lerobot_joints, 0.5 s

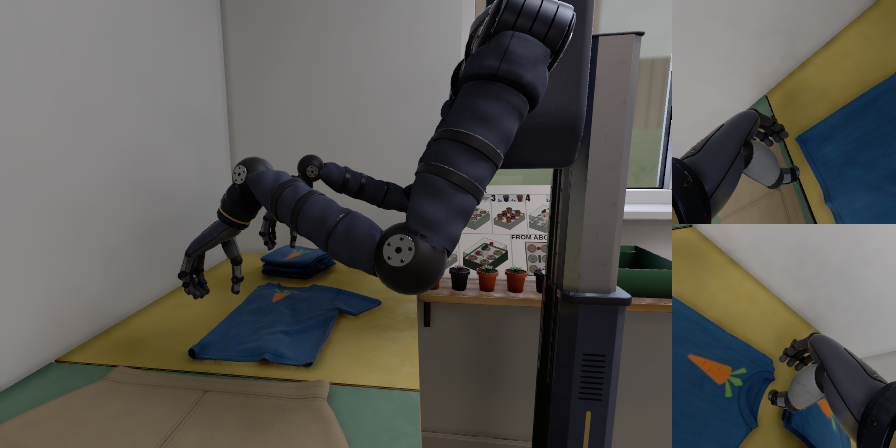R joints 23 19 -21 98 14 -82 22, 567 -195 937, -9 0 -100, 100 1 -9, 46, tips 15 16 125, 21 77 126, 4 78 125, -13 78 121, -27 80 109. L joints 24 19 -25 99 13 -83 28, 563 175 938, -9 0 -100, -100 -2 9, 47, tips 15 -16 124, 21 -78 126, 4 -78 125, -13 -78 121, -28 -80 109. Torso joints 826. Base. Camera 203 848 1183, 19 -97 -17, -98 -19 -2
{"right_j1.pos": 22.5, "right_j2.pos": 18.8, "right_j3.pos": -21.2, "right_j4.pos": 97.9, "right_j5.pos": 13.9, "right_j6.pos": -81.9, "right_j7.pos": 22.3, "right_grip.pos": 48, "right_thumb_x.pos": 15.2, "right_thumb_y.pos": 16.2, "right_thumb_z.pos": 124.6, "right_index_x.pos": 21.3, "right_index_y.pos": 77.4, "right_index_z.pos": 125.7, "right_middle_x.pos": 3.7, "right_middle_y.pos": 77.7, "right_middle_z.pos": 125.2, "right_ring_x.pos": -12.9, "right_ring_y.pos": 77.6, "right_ring_z.pos": 121.4, "right_little_x.pos": -27.5, "right_little_y.pos": 79.8, "right_little_z.pos": 109.3, "left_j1.pos": 23.6, "left_j2.pos": 18.7, "left_j3.pos": -25.4, "left_j4.pos": 98.7, "left_j5.pos": 12.6, "left_j6.pos": -83.1, "left_j7.pos": 28.0, "left_grip.pos": 49, "left_thumb_x.pos": 15.0, "left_thumb_y.pos": -16.0, "left_thumb_z.pos": 124.2, "left_index_x.pos": 20.7, "left_index_y.pos": -77.6, "left_index_z.pos": 125.8, "left_middle_x.pos": 4.4, "left_middle_y.pos": -77.8, "left_middle_z.pos": 125.1, "left_ring_x.pos": -12.6, "left_ring_y.pos": -78.1, "left_ring_z.pos": 121.3, "left_little_x.pos": -27.6, "left_little_y.pos": -79.7, "left_little_z.pos": 109.1, "t1.pos": 826.2, "forward.pos": 0.0, "left.pos": 0.0, "turn_left.pos": 0.0}

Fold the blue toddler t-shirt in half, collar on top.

{"right_j1.pos": 12.7, "right_j2.pos": 22.0, "right_j3.pos": -20.1, "right_j4.pos": 112.6, "right_j5.pos": 10.9, "right_j6.pos": -82.7, "right_j7.pos": 25.6, "right_grip.pos": 48, "right_thumb_x.pos": 15.3, "right_thumb_y.pos": 16.2, "right_thumb_z.pos": 124.7, "right_index_x.pos": 21.3, "right_index_y.pos": 77.2, "right_index_z.pos": 125.7, "right_middle_x.pos": 3.6, "right_middle_y.pos": 78.3, "right_middle_z.pos": 125.2, "right_ring_x.pos": -12.8, "right_ring_y.pos": 77.6, "right_ring_z.pos": 121.4, "right_little_x.pos": -27.1, "right_little_y.pos": 79.6, "right_little_z.pos": 109.2, "left_j1.pos": 14.3, "left_j2.pos": 22.2, "left_j3.pos": -24.8, "left_j4.pos": 113.3, "left_j5.pos": 9.1, "left_j6.pos": -84.1, "left_j7.pos": 31.5, "left_grip.pos": 49, "left_thumb_x.pos": 15.0, "left_thumb_y.pos": -15.5, "left_thumb_z.pos": 124.3, "left_index_x.pos": 20.8, "left_index_y.pos": -77.5, "left_index_z.pos": 125.8, "left_middle_x.pos": 4.4, "left_middle_y.pos": -77.8, "left_middle_z.pos": 125.1, "left_ring_x.pos": -12.6, "left_ring_y.pos": -78.2, "left_ring_z.pos": 121.3, "left_little_x.pos": -27.5, "left_little_y.pos": -79.9, "left_little_z.pos": 109.0, "t1.pos": 826.2, "forward.pos": 0.0, "left.pos": 0.0, "turn_left.pos": 0.0}
